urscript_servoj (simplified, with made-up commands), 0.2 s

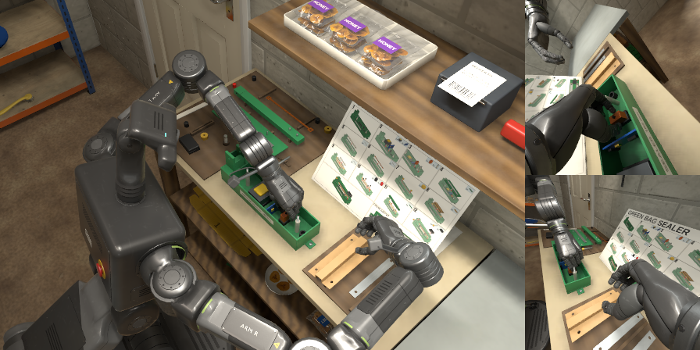R joints 106 65 -81 77 138 -79 -29, 522 -303 951, -28 44 -86, 64 75 17, 35, tips 15 22 124, 21 72 125, 4 72 125, -12 73 122, -28 74 109. L joints 119 21 -106 110 84 -39 13, 453 -80 840, 17 0 -99, -18 98 -3, 11, tips 15 -28 124, 15 -66 126, 7 -44 69, -10 -40 63, -22 -40 56. Torso joints 150. Base. Camera -15 -746 2000, 32 55 -77, 86 -51 0
right: servoj([1.8528, 1.1407, -1.4139, 1.3478, 2.4159, -1.3817, -0.5115])
right: rq_move(163)
right: set_thumb([0.015, 0.022, 0.124])
right: set_index([0.021, 0.072, 0.125])
right: set_middle([0.004, 0.072, 0.125])
right: set_ring([-0.012, 0.073, 0.122])
right: set_little([-0.028, 0.074, 0.109])
left: servoj([2.0819, 0.3593, -1.8443, 1.9180, 1.4646, -0.6764, 0.2291])
left: rq_move(225)
left: set_thumb([0.015, -0.028, 0.124])
left: set_index([0.015, -0.066, 0.126])
left: set_middle([0.007, -0.044, 0.069])
left: set_ring([-0.010, -0.040, 0.063])
left: set_little([-0.022, -0.040, 0.056])
set_torso([0.150])
set_base([0.000, 0.000, 0.0000])

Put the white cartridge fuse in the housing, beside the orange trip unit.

right: rq_move(162)
left: servoj([2.1053, 0.3669, -1.8142, 1.9119, 1.5213, -0.7047, 0.1955])
left: rq_move(223)
left: set_thumb([0.015, -0.027, 0.124])
left: set_index([0.015, -0.065, 0.126])
left: set_middle([0.007, -0.044, 0.071])
left: set_ring([-0.010, -0.040, 0.065])
left: set_little([-0.022, -0.040, 0.058])
set_base([0.000, 0.000, -0.0002])
